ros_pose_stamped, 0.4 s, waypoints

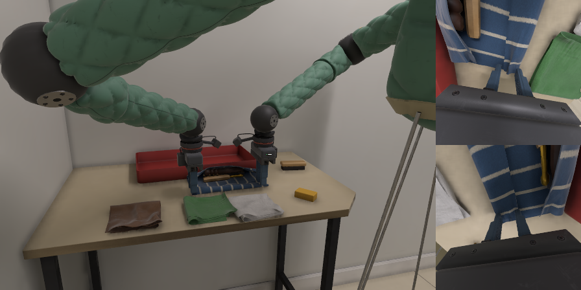R 578 -32 20, 1 0 -100, 88 -47 0, 28. L 678 180 21, 0 0 -100, -90 43 0, 30. Base. Camera -55 697 417, 73 -62 -28, -65 -76 0
right_pose: {position: {x: 0.5779, y: -0.0316, z: 0.0201}, orientation: {x: 0.858, y: 0.514, z: 0.003, w: 0.001}}
right_gripper: {position: 0.0281}
left_pose: {position: {x: 0.6783, y: 0.1797, z: 0.0210}, orientation: {x: -0.532, y: 0.847, z: -0.002, w: 0.001}}
left_gripper: {position: 0.0298}
base: {forward: 0.0000, left: 0.0000, turn_left: 0.000}

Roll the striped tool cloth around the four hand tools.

right_pose: {position: {x: 0.5776, y: -0.0322, z: 0.0159}, orientation: {x: 0.858, y: 0.514, z: 0.004, w: 0.001}}
left_pose: {position: {x: 0.6783, y: 0.1797, z: 0.0162}, orientation: {x: -0.532, y: 0.847, z: -0.002, w: 0.001}}
base: {forward: -0.0001, left: 0.0000, turn_left: 0.000}
